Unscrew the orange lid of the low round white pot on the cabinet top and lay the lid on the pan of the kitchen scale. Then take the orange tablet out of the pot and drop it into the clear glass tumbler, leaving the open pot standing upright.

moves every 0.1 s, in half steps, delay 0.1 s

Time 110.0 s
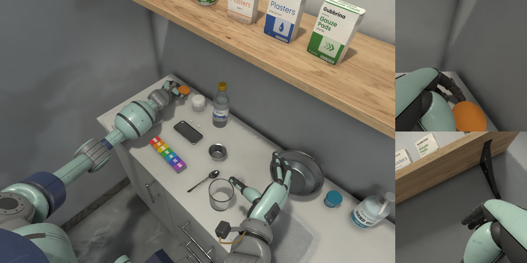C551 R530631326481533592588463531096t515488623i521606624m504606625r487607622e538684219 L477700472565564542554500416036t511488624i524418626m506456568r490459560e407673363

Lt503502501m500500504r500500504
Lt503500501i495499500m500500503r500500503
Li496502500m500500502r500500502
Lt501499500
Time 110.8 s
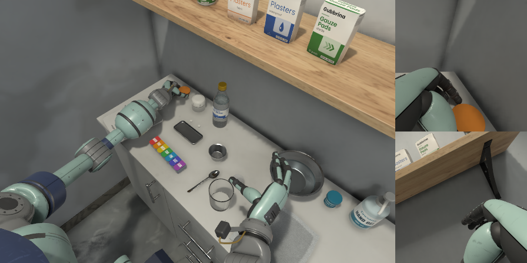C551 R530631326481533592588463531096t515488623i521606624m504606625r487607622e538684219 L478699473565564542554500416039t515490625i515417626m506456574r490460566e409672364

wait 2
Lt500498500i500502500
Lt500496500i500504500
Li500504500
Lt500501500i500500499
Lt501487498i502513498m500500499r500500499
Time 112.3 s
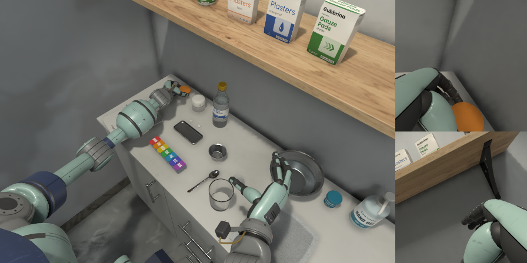C551 R530631326481533592588463531096t515488623i521606624m504606625r487607622e538684219 L479699473565564542554500416032t514485624i517421625m506456567r490460559e409672364

Rm500499500
Ri498500500m500488501r500494501 Lt505458487m500500497
Ri496500500m500457488r500467498 Lm500499498r500499499
Ri495500500m501442464r502439474
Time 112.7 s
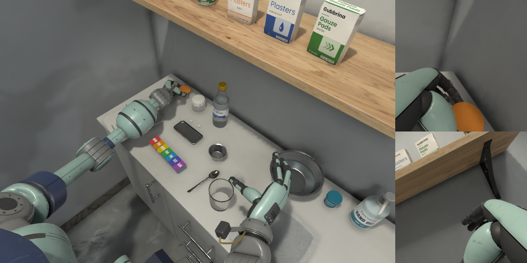C551 R530631326481533592588463531094t515488623i519606624m504587624r487595623e538684219 L478699473565564542554500416032t514485624i517421625m506456564r490459557e409672364

Rm502458455r502446453
Ri498500500m502482466r505472451 Lt506458486m500499499r500499499
Rm501496486r502493474
Rm500498493r500498492
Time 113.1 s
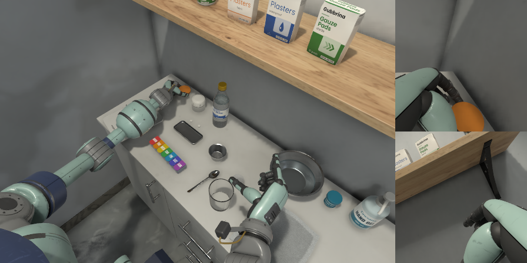C551 R530631326481533592588463531072t515488623i515605624m506544578r490540570e538684219 L478699473565564542554500416032t515485624i517420625m506454563r490457556e409672364

Rr500500495
R497502497t500503501i500497501m500500497 L493482489
R495508494t500506502i500494502 L488452478
R493512494t500509501i500491501 L480424463499502498500
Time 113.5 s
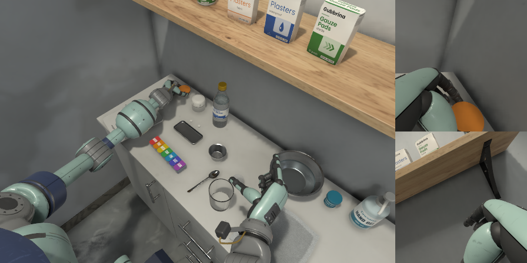C551 R530633325481534592588463531066t515492624i515601625m506544575r490540566e537685218 L477693471565564542554500416032t515485624i517420625m506454562r490457556e407673363

R492512493t500510501i500494501 L471414443498506493500
R491514495t500504500i500496500 L463416428497510491500t505459487i503543486e437508500
R490518497t500503500i500496500 L457418414495514488500e423506498
R488520497t500502500 L448414401494518484500
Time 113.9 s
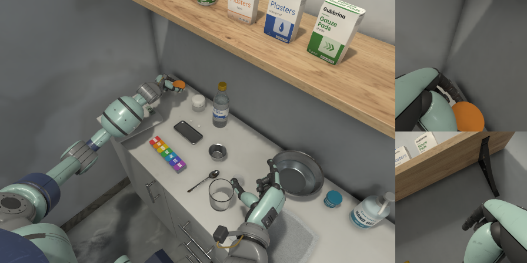C551 R529636325482533592588463531054t515499625i516593626m506544575r490540566e535687216 L470676455572560535547494412032t515485624i519420626m506454562r490457556e390676363

R486522498t500516501i500484501m500500497r500500498 L446414392493520481500
R483524501t499500500i499500500m500499500r499500500 L449414389493520481500t506459487
R482524505t500506500i500494500m500499500 L471426381493520481500
R481524509t500493499i500508499m500500501r500500501 L498440374494522479500e465506483
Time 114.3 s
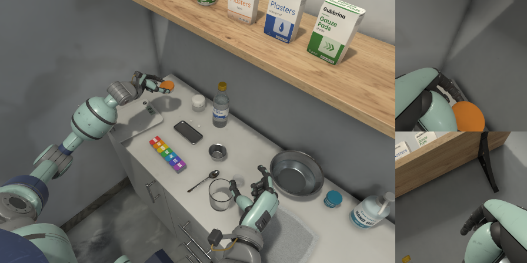C551 R526641325481533592588463531045t515505625i515588626m506543574r490540566e532691215 L463661434582552524535487407032t516485624i519420626m506454562r490457556e371676359

R480522513i500505499 L532462372494522479500e498518485
R479520515 L558478373493520481500t506459486e531530486
R478516517 L573490373492520483500e554540487
R478514517 L578492377493520481500e563540485
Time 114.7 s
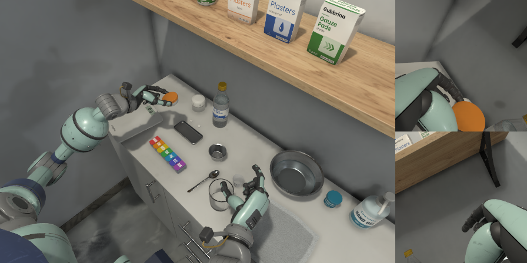C551 R522645329481533592588463531052t515501625i515592625m506544574r490540566e527694217 L473655407591541509519479404032t518485624i519420626m506454562r490457556e372682354

R480512517 L578492377493518481500e568540482
R481510515 L576490377493518481500e573538480
R481508513 L576492377495518482500e578538475
R482508511 L578494379495520482500e580538469
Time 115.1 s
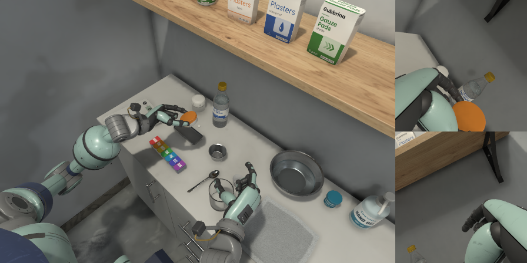C551 R519648332481533592588463531052t515501625i515593625m506544574r490540566e524697220 L490654381596529496504473404032t518485624i519420626m506454562r490457556e384690349

R484506512 L575492380494520484500e581536466
R486506511 L571492386494518484500e580530463
R489504509 L559494405496514486500e567524465
R489504507 L544496428497510489500e550516471
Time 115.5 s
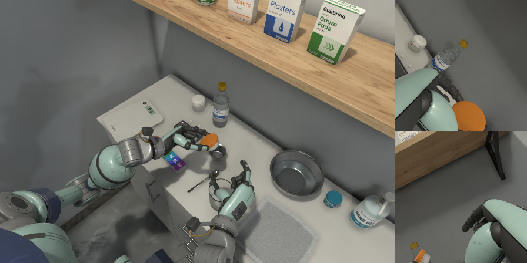C551 R516649335482533592588463531052t515501625i515593625m506544574r490540566e521698223 L505652358597518483489470405032t518485624i519420626m506454562r490457556e399697342

L523496457498506493500
R494500500 L507498483
L499498498500502500500
Lt505460487i502543485
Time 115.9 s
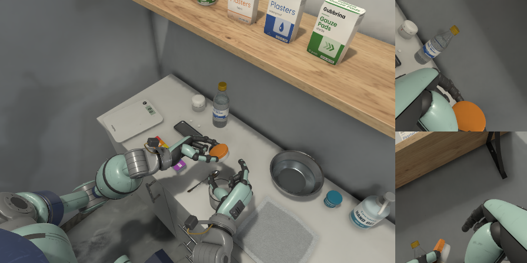C551 R515650335481533592588463531052t515501625i515593625m506544574r490540566e521698223 L509652353597515480485470406032t518485624i518420625m506454562r490457556e402698339

hold
hold
Lt500459487i507541487
R497496497
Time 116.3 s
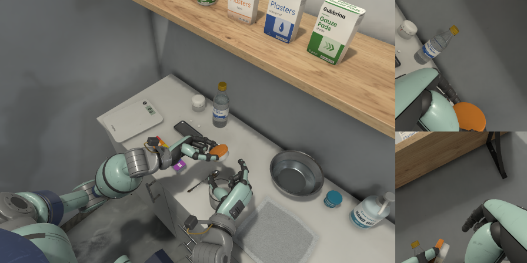C551 R515650335481533592588463531052t515501625i515593625m506544574r490540566e521698223 L509652353597515480485470406032t523485624i513421625m506454562r490457556e402698339

Lt498459487
hold
Lt499460487i503542486
hold
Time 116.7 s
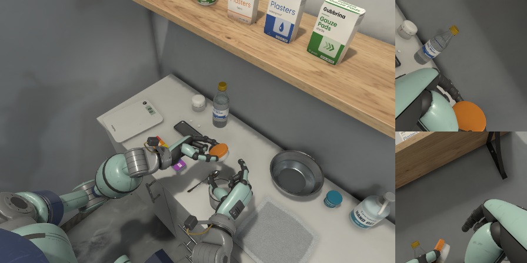C551 R515649335481533592588463531052t515501625i515593625m506544574r490540566e521698224 L509652353597515480485470406032t519485624i515420625m506454562r490457556e402698339

hold
R495500511t500502500i500497500
R493504523t500504500i500495500
R491508537 Lt500460487
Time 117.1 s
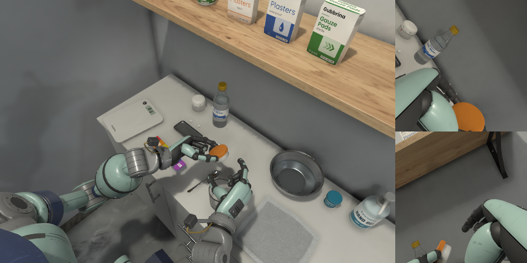C551 R515650338481533592588463531049t515502625i515590625m506544574r490540566e520698226 L509652353597515480485470406032t519485624i513420625m506454562r490457556e402698339

R491510543t500499500i500499500e498492535
R491510543t500508500i500491500m500500499r500500499
R492510539498500499500t500501500i500499500m500500501r500500501 Lt499460487
R490508533t500502500i500498500m500500501r500500501e500490529
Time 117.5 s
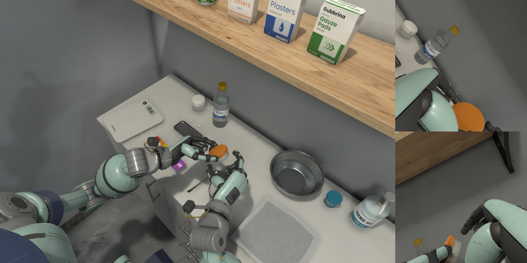C551 R514652347481534592588463531041t515507625i515583625m506544574r490540566e518698232 L509652353597515480485470406032t519485624i513420625m506454562r490457556e402698339

R491506524i500504500e509488519
R494502513e509490511
Re507494506
Lt500460487
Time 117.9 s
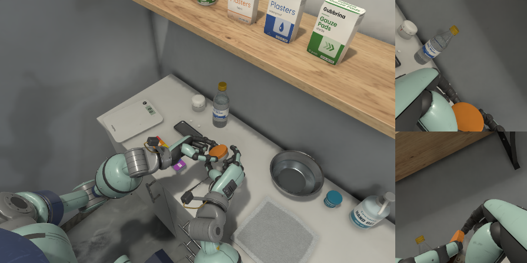C551 R513653351481534592588463531044t515506625i515587625m506544575r490540567e518696235 L509652353597515480485470406032t517484624i513420625m506454562r490457556e402698339

hold
Ri500498500
Rt500503500i500495500
hold
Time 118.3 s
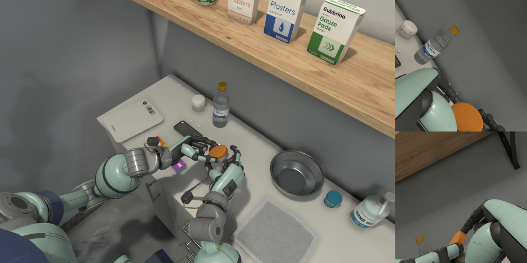C551 R513653350481534592588463531041t515508625i515584625m506544575r490540567e518697235 L509652353597515480485470406032t514484624i513420625m506454562r490457556e402698339

Rt500503500i500495500
Rt500503500i500495500
Ri500495500
Rt500503500i500495500
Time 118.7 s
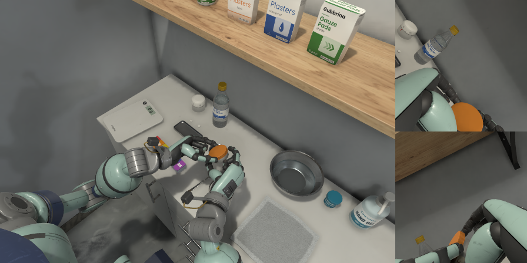C551 R513653350481534592588463531036t515510625i515578625m506544575r490540567e518697234 L509652353597515480485470406032t514484624i513420625m506454562r490457556e402698339

Rt500498500i500495500
Rt500500499i500499500r500500499
Rt501516498i501485497m500500498r500500498
Rt502532494i503471491m500500497r500500497
Rt504541489i506462485m500500497r500500497
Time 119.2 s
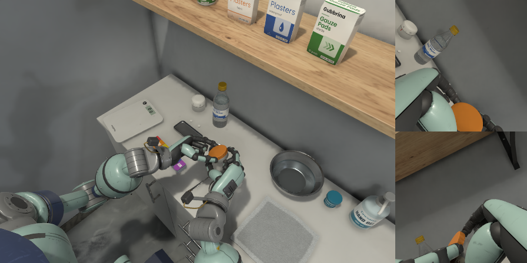C551 R513653350481534592588463531030t514513624i514573625m506544573r490540565e518697234 L509651353597515480485470406032t514485624i513420625m506454562r490457556e402698339

Ri506464486m500500497r500500497 L499500498
Rt504542487i507461485m500500497r500500497
Rm500500497r500500497
Rm500500497r500500497
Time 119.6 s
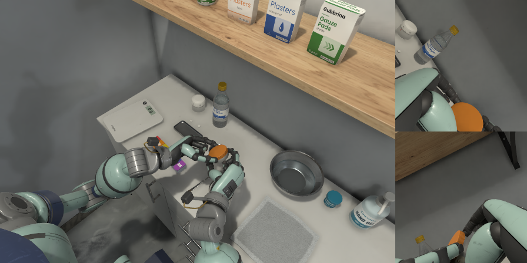C551 R513653350481534592588463532029t514514624i515573625m506544569r490540561e518697234 L509652353597515480485470406032t514484624i513420625m506454562r490457556e402698339

hold
Rm500500497r500501497 Lt501469492i506533492
Rt505533492i505466489m500500497 Lt500489499i502512499
Rt504525495i504474493m500500497r500501497 Lt501500500i499500500
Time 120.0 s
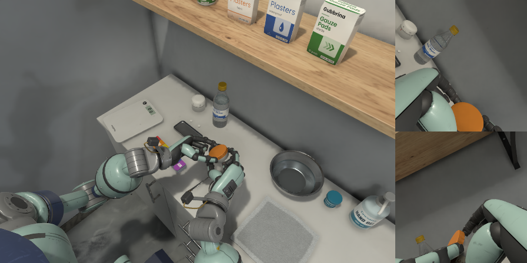C551 R513653350481534592588463531029t513514624i516573625m506544565r490541557e518697234 L509652353597515480485470406033t514486624i516420625m506454562r490457556e402698339

Rt504519497i502481496m500500497r500501498 Lt500500499i498499500
R496498499m500501498r500501499 Li499499500
Rr500502500 Lt499500500i499500500
Rt503524496i502477494 Lt499502500i499498499
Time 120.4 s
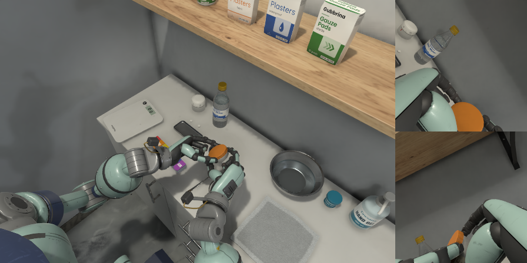C551 R513653350481534592588463531030t515513624i515574625m506544563r490542556e518697234 L509652353597515480485470406036t515487624i514417625m506454562r490457556e402698339

Rt503528494i503473492 Lt500507500i500494499m500501503r500501503
Rt503533492i504469490 Lt501509500i501491500m500501506r500502506
Rt503537490i505466488 Lt501509501i501490501r500503507
Rt503540488i506463485 Lt501509501i501490501m500500506r500501506
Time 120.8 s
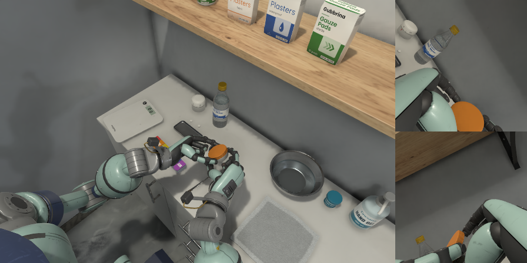C551 R513653350481534592588463531030t515514624i514573625m506545562r490544556e518697235 L509652353597515480485470406047t515495624i514410625m506456567r490459560e402698339

Rt504542487i507461484 Lt500509500i501491500m500500505r500500504
Lm500501505r500500503
Li500499500
Rt503538489i505464486 Lr500500501
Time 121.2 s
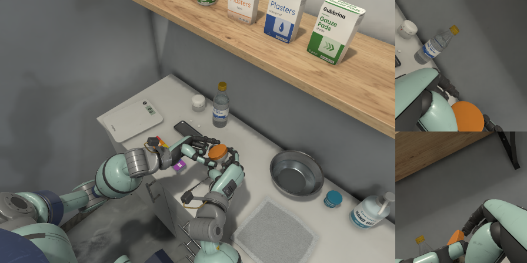C551 R513653350481534592588463531030t515514624i516573625m506545562r490544556e518697235 L509652353597515480485470406062t515504624i515399625m506456573r490460565e402698339

Rt502530493i503471491m500501499r500500499 Li500502500
Rt501522496i503479495 Li500502500
Rt501519497i503481496
L498496499501500504500
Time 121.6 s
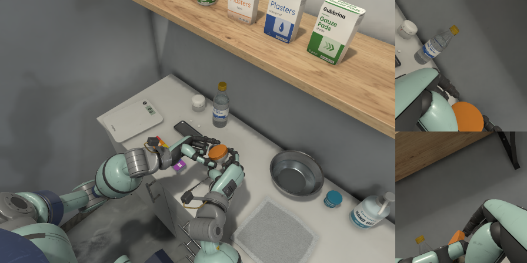C551 R513653350481534592588463531031t515514624i514573625m506546562r490544555e518697235 L509652353597515480485470406061t515505624i515402625m506457574r490460566e402698339

Rm500500501 L495488503503506520500
Rt501522496i504479495r500500501 L491474510506512537500
Rt501527495i504475493 L484450520513520554500
Rt501531493i504471491 L476432524519530564500e557362611
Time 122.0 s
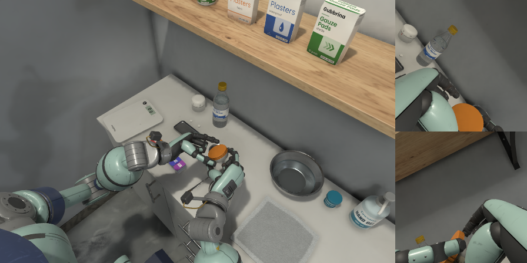C551 R513653350481534592588463531031t515513624i515573625m506546562r490544555e518697235 L508649354591533475485469406061t515505624i515402625m506457574r490460566e409686352

Rt502534492i504467489 L477434522520534566500e539338608
Rt504538489i506464486 L483448514521532563500e520336587
Rt504542487i507461484 L492466506518524553500e514360558
L500482500513518541500e516394532
